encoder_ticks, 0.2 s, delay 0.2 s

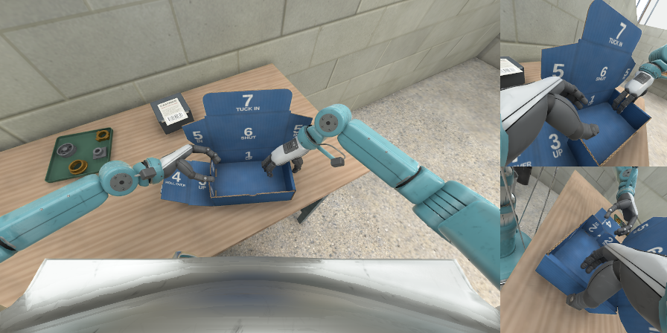R joints 40 30 -49 94 71 -76 -52, 414 -101 52, 0 -7 -100, -9 99 -7, 60, tips 15 9 124, 21 84 125, 4 85 126. L joints 17 54 -46 113 75 -20 37, 391 105 109, -14 -83 -54, -99 15 2, 47, tips 15 -16 124, 21 -77 125, 4 -78 125. Torso joints 356. Base. Head 0 60. Camera 119 0 595, 50 0 -87, 0 -100 0
2505,2384,1486,3116,2855,1183,1452,60,15,9,124,21,84,125,4,85,126,2245,2662,1521,3338,2902,1822,2466,47,15,-16,124,21,-77,125,4,-78,125,356,0,0,2048,2049,2731

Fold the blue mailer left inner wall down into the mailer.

2481,2369,1475,3058,2841,1225,1401,60,15,9,124,21,84,125,4,85,126,2229,2701,1584,3288,3287,1752,1920,47,15,-16,124,21,-78,125,4,-78,125,356,0,0,2048,2047,2731
